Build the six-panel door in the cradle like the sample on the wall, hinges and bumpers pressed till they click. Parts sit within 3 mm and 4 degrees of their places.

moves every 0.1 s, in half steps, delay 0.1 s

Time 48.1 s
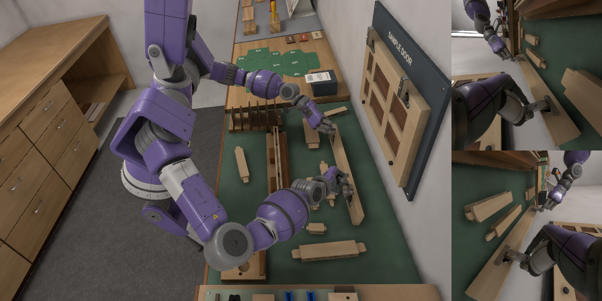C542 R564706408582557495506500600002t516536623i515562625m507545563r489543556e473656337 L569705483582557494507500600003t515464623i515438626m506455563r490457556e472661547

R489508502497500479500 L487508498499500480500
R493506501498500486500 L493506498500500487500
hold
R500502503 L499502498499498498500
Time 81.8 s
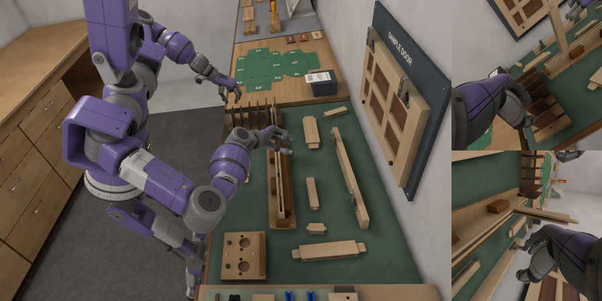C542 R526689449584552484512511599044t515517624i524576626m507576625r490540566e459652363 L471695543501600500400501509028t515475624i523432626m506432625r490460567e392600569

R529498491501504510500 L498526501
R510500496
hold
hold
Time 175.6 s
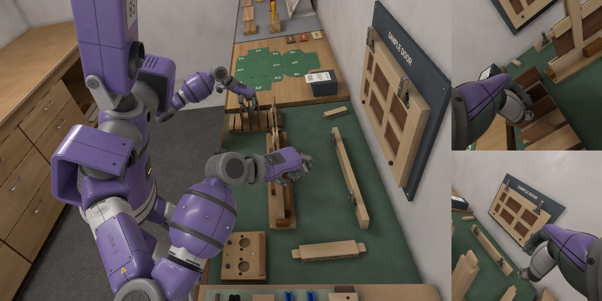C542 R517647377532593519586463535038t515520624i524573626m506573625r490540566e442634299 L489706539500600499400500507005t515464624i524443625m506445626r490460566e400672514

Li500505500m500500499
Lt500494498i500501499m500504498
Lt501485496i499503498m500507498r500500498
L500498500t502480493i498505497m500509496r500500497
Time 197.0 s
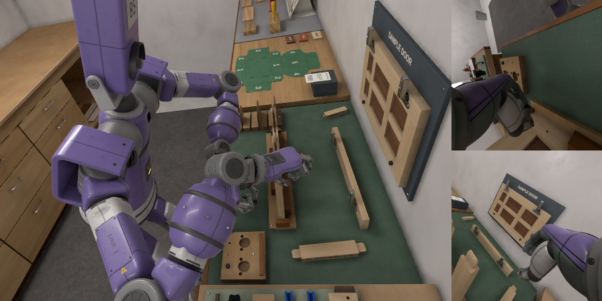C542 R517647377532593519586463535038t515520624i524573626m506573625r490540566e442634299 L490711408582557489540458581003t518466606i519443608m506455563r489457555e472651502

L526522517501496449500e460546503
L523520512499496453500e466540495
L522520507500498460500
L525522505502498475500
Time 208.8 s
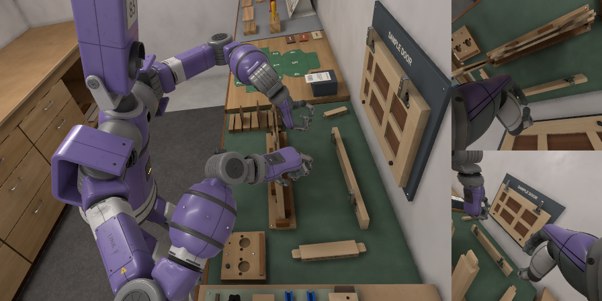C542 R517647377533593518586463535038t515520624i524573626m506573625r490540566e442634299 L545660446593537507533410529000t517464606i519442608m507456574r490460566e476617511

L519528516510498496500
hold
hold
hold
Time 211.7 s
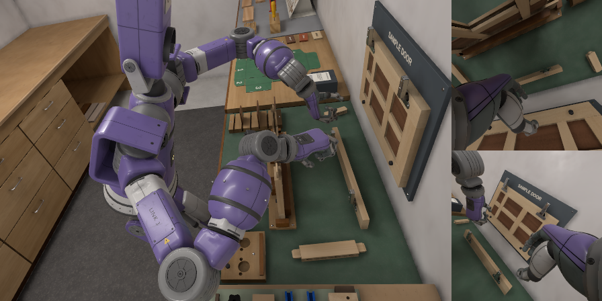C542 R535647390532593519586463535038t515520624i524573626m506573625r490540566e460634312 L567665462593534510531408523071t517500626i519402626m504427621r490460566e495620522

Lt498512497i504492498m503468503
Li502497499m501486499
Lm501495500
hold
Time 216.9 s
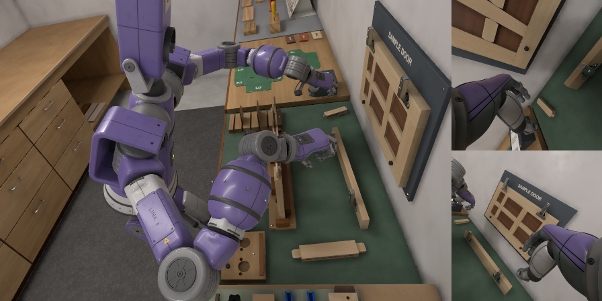C542 R535647390532593519586463535038t515520624i524573626m506573625r490540566e460634312 L565682512503587550400499507051t515486624i524421626m506420625r490460566e479635535

L506512519481462484500
L508518522477454483500
L507518520477454483500
L509518519479454481500
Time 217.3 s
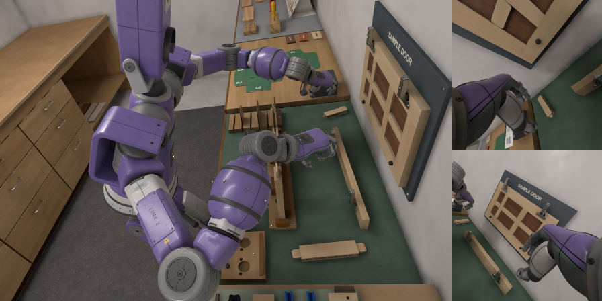C542 R535647390532593519586463535038t515520624i524573626m506573625r490540566e460634312 L566685515500592540402507484051t515486624i524421626m506420625r490460566e479637534

L509516519480454480500
L508520522480452480500e505512490
L508520522479452479500
L509522519482454479500
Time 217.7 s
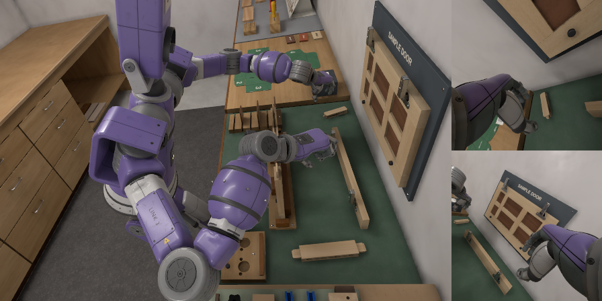C542 R535647390532593519586463535038t515520624i524573626m506573625r490540566e460634312 L568689519502597525416515448051t515486624i524421626m506420625r490460566e480641532

L509524519482454479500
L509522519482454479500
L509524519482454479500
L509524519483454477500
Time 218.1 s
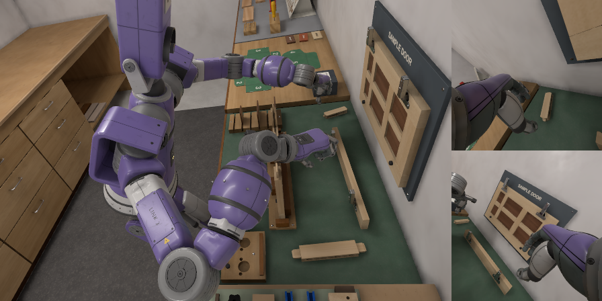C542 R535647390532593519586463535038t515520624i524573626m506573625r490540566e460634312 L570695523513599511446517418051t515486624i524421626m506420625r490460566e481646527

L507526518485452476500
L507528518486452478500e513516475
L507528518486454478500
L507528515486452478500
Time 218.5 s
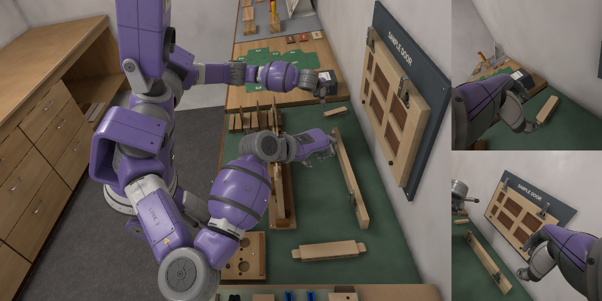C542 R535647390532593519586463535038t515520624i524573626m506573625r490540566e460634312 L572700527525597507476513404051t515486624i524421626m506420625r490460566e483650524

L503534513487452479500
L505538512489454481500
L504542510491462484500
L502544506494476490500
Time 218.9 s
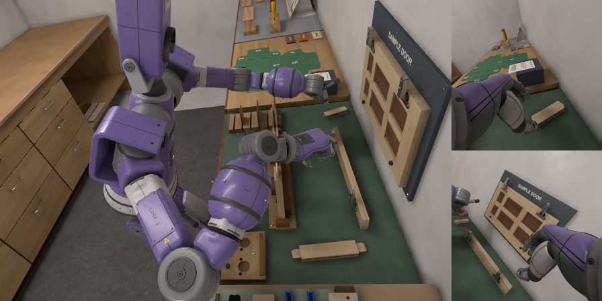C542 R535647390532593519586463535038t515520624i524573626m506573625r490540566e460634312 L574707530537592509513504401051t515486624i524421626m506420625r490460566e486654516

L500538503499490496500
L500522500
L500508500500500500500
hold
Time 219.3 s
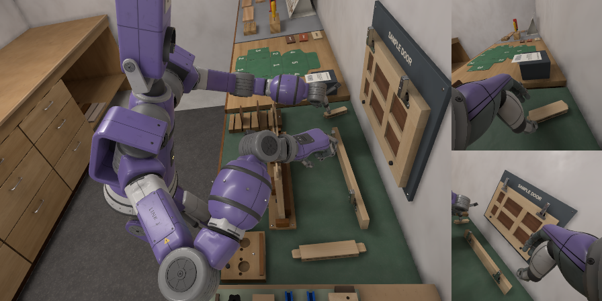C542 R535647390532593519586463535038t515520624i524573626m506573625r490540566e460634312 L574714531541591511525501403051t515486624i524421626m506420625r490460566e488656511

hold
hold
L501510502t500495500i500505500m500505500
L503520500
L506532500500502500500t500495500i500505500m500505500
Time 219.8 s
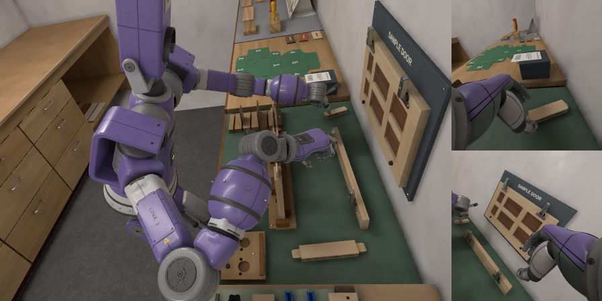C542 R535647390532593519586463535038t515520624i524573626m506573625r490540566e460634312 L574715531541591510524500403049t515485624i524421626m506421625r490460566e488657511

L508538503t500496500i500506500m500505500
L507534502t500496500i500506500m500505500
L508522501t500496500i500506500m500505500
L506510500t500496500i500506500m500505500
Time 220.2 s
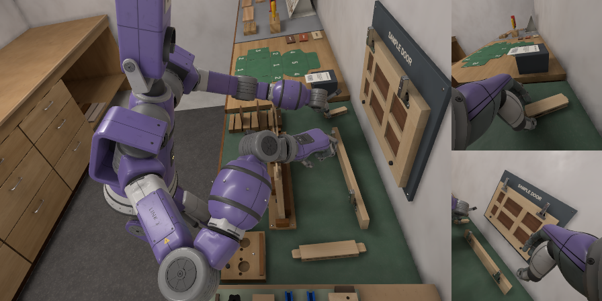C542 R535647390532593519586463535038t515520624i524573626m506573625r490540566e460634312 L576723531541591510524500403036t515479624i524429626m506428625r490460566e490658505

Lt500496500i500506500m500505500
Lt500496500i500506500m500505500
Lt499500500i500501500m500505500
Lm500505500
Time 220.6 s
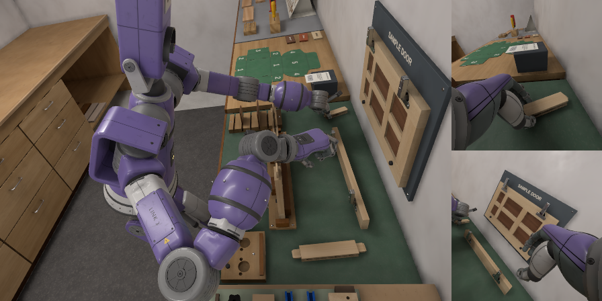C542 R535647390532593519586463535038t515520624i524573626m506573625r490540566e460634312 L577724531541591510523500403026t515476625i524435626m506435625r490460566e491657503

Lm500502500
Lt501488497i499507498m500503498r500500499
Lt502478494i498512496m499507496r500500497
Lt503471491i498515495m499511495
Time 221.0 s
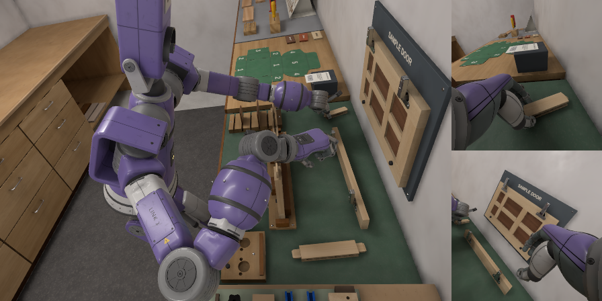C542 R535647390532593519586463535038t515520624i524573626m506573625r490540566e460634312 L576724531541591510524500403024t515475624i524436626m506437625r490460565e491657503

Lt503473492r500500497
R500498500t500498500i500502500m500503500 L500498500t503474492r500500497
R501492504498498504500t500497500 L500484500
R502482511498496510500i500502500 L500464500r500500497
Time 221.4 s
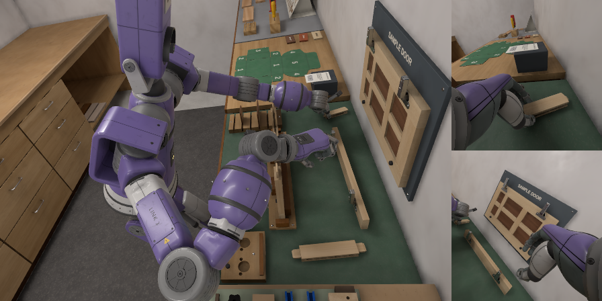C542 R535647390532593518586463535040t515520624i524574626m506574625r490540566e460634312 L576724531541591510524500403022t514474624i524437625m506437625r490460561e491657504

R503468519496494514500 L496442498499504498500e481488551
R502458524494492518500 L489424494499510496500r500499497
R501452531496488522500 L476418484500522494500
R500448534495486525500 L465414475502532493500
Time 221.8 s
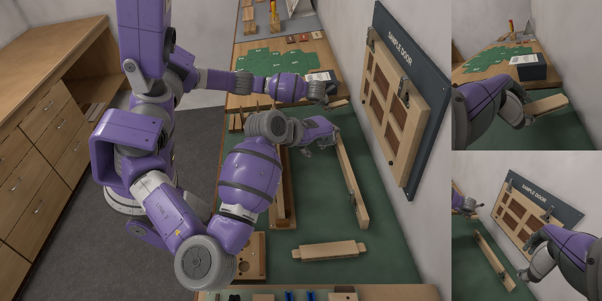C542 R535639395520597517588475541043t515518624i524575626m506576625r490540566e468630316 L575710530543590508518500402022t514474624i524437625m506437625r490459558e487656513

R500446537495484528500 L456410467504538489500r500499499
R500450540495482528500 L452406462507540486500e437462580
R497460539495478531500 L449404457511542485500
R493476535495478531500 L445408452515538484500t504474491r500499499
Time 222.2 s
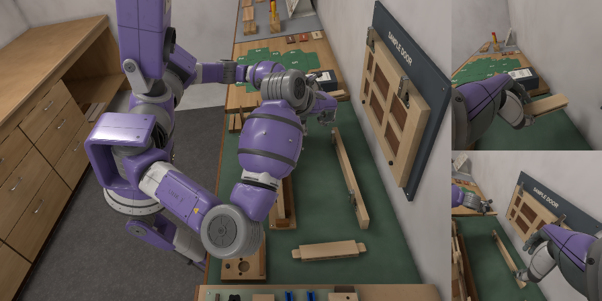C542 R534628404493599513583498555043t515518624i524576626m506576625r490540566e485620329 L564687521553585498486506401022t514474624i524437625m506437625r490458557e470648535

R492492528496482530500 L446414446521534482500
R493502522497484527500 L445418439528532481500
R492520518497488521500 L443422428536528480500
R488536510499494511500 L444432419539524477500e503498500
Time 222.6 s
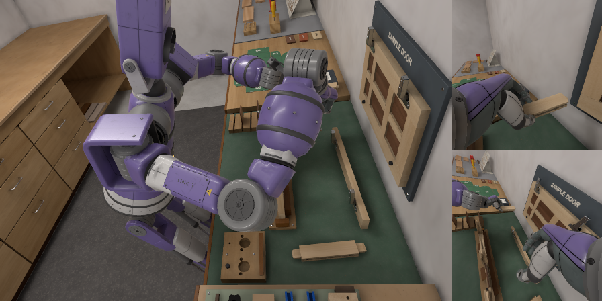C542 R532627409474596509575515564043t515518624i524576626m506576625r490540566e490618336 L554670510563578500468526409022t515474624i524436625m506437625r490457556e464643541

R488538505 L447442411540522479500
R491526502500500500500 L450448406542520482500
R496516501 L452456399544518481500
L454464392545516482500e542568432
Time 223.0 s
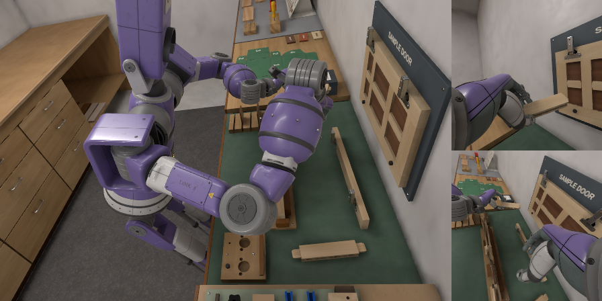C542 R529634410470595508574517565043t515518624i524576626m506576625r490540566e490622336 L541657488576564513461560431022t515474624i524436625m506437625r490457556e470649535

L457470392544514483500e529586417
L458474391541512483500e514594406
L459478388539512484500e499594398
L461480388541512486500e484588395
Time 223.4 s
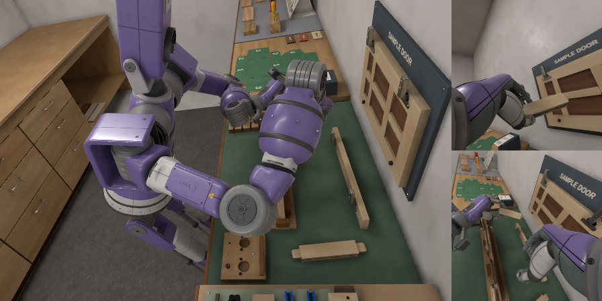C542 R529634410471595508574517565043t515518624i524576626m506576625r490540566e490622336 L533651468583551522463580453022t515474624i524436625m506437625r490457556e474663521

L462482385539512487500e467584394
L464484385536512487500e454574395
L464484385536512487500e467550404
L466486387536510487500e495524420
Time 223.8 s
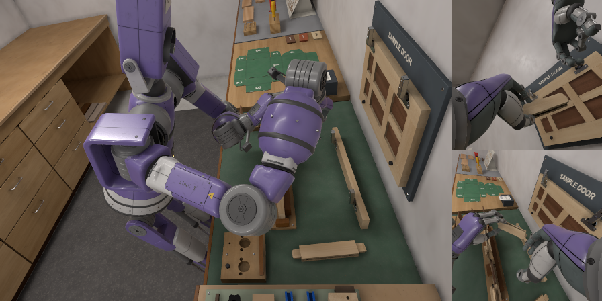C542 R529634410471595508574517565043t515518624i524576626m506576625r490540566e490622336 L526646444589536527468593481022t515474624i524436625m506437625r490457556e468681498

L469488394532510488500e509508431
L473490402528510489500e513502439
L479492423520508493500e510500454
L487494448515506495500
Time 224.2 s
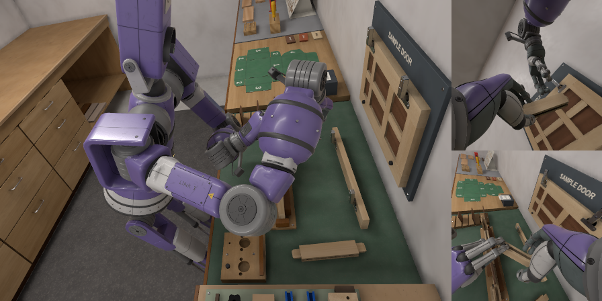C542 R529634410471595508574517565043t515518624i524576626m506576625r490540566e490622336 L519643421593522528476597506022t515474624i524436625m506437625r490457556e468684479

R500500500 L493498474509504498500
hold
L500498500
hold
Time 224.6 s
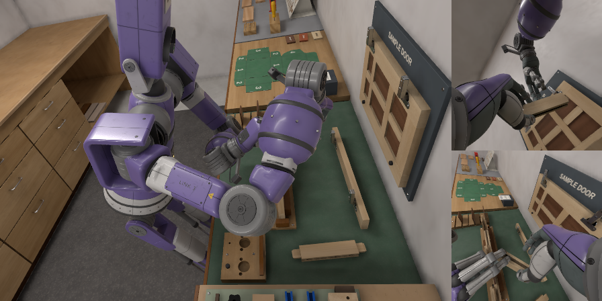C542 R529634410471595508574517565043t515518624i524576626m506576625r490540566e490622336 L518642417594520528477597510022t515474624i524436625m506437625r490457556e469684477

L500500500
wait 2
R496508501500500497500t500502500i500498500m500499500
R493518501502500496500t500506500i500494500m500495500
R489530502502502493500
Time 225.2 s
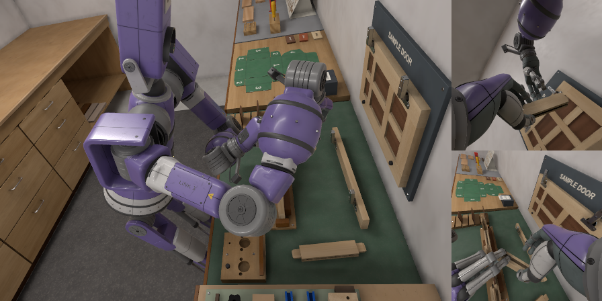C542 R529636410472596508574516565041t515519624i524574626m506575625r490540566e489623335 L518642417594520527477597510022t515474624i524436625m506437625r490457556e469684477

R487534503503502492500t500505500i500494500m500495500
R489532502t500504500i500494500m500495500
R493522501t500504500i500494500m500495500
Rt500504500i500494500m500495500
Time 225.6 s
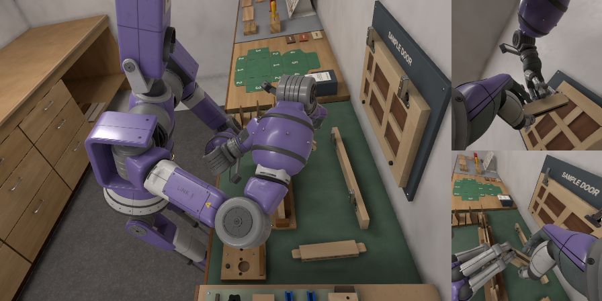C542 R527642410476596510575512565029t515524624i524568626m506569625r490540566e487627332 L518642417594520527477597510022t515474624i524436625m506437625r490457556e469684477

R500504500t500504500i500494500m500495500
Rt500504500i500499500m500495500
Rt500505500m500495500
Rt500505500m500495500
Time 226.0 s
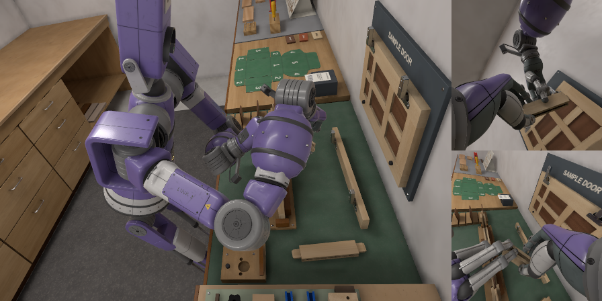C542 R527643410476596510575512565019t515529625i524562626m506563625r490540566e486628332 L518642417594520527477597510022t515473624i524436625m506437625r490457556e469684477

Rt500504499i499494499m500498499 Lt504475492i497516495
Rt501513495i498490497m499493496r500500498
Rt502522492i498487496m499489495r500500497
Rt502524491i498487496m499489495
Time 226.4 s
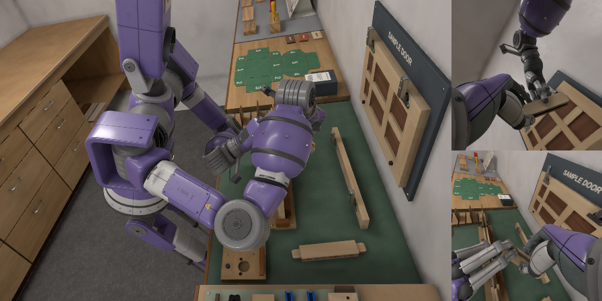C542 R527643410476596510575512565016t515530624i524562626m506561625r490540566e486628332 L518642417594520527477597510022t515474624i524437626m506437625r490457556e469684477

Ri498487496m500489495r500500497
Rr500500497 Lt502481494i498512496m500508496
Lt501493499i500504499m500503499
Rr500500497 Lt500501500i500499500m500499500
